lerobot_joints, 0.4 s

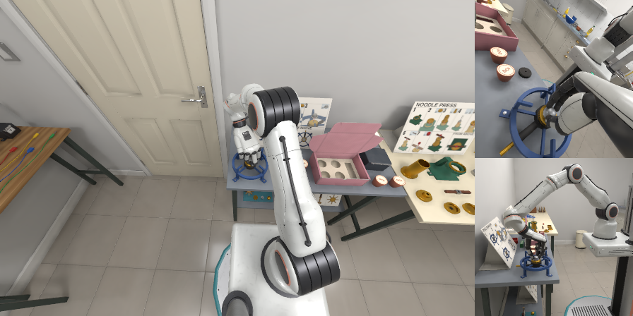R joints -19 46 83 -43 110 138, 538 113 98, -3 -4 -100, -88 -48 5, 16, tips 21 46 176, 34 82 178, 9 85 177, -14 60 80, -31 59 73. Torso joints 573. Base. Camera 15 161 829, 58 3 -81, 5 -100 0
{"j1.pos": -19.1, "j2.pos": 46.1, "j3.pos": 82.7, "j4.pos": -42.6, "j5.pos": 110.0, "j6.pos": 137.8, "grip.pos": 12, "thumb_x.pos": 21.4, "thumb_y.pos": 45.8, "thumb_z.pos": 176.2, "index_x.pos": 33.8, "index_y.pos": 81.7, "index_z.pos": 177.8, "middle_x.pos": 8.9, "middle_y.pos": 85.5, "middle_z.pos": 177.1, "ring_x.pos": -14.1, "ring_y.pos": 60.2, "ring_z.pos": 79.9, "little_x.pos": -30.9, "little_y.pos": 59.0, "little_z.pos": 72.7, "t1.pos": 572.9, "forward.pos": 0.0, "left.pos": 0.0, "turn_left.pos": 0.0}

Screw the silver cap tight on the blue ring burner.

{"j1.pos": -8.9, "j2.pos": 46.4, "j3.pos": 82.3, "j4.pos": -20.5, "j5.pos": 107.9, "j6.pos": 162.8, "grip.pos": 2, "thumb_x.pos": 22.3, "thumb_y.pos": 51.6, "thumb_z.pos": 174.3, "index_x.pos": 32.8, "index_y.pos": 78.4, "index_z.pos": 176.6, "middle_x.pos": 8.8, "middle_y.pos": 82.3, "middle_z.pos": 176.0, "ring_x.pos": -14.3, "ring_y.pos": 60.6, "ring_z.pos": 79.6, "little_x.pos": -30.3, "little_y.pos": 59.0, "little_z.pos": 72.7, "t1.pos": 572.8, "forward.pos": -0.1, "left.pos": 0.1, "turn_left.pos": 0.0}
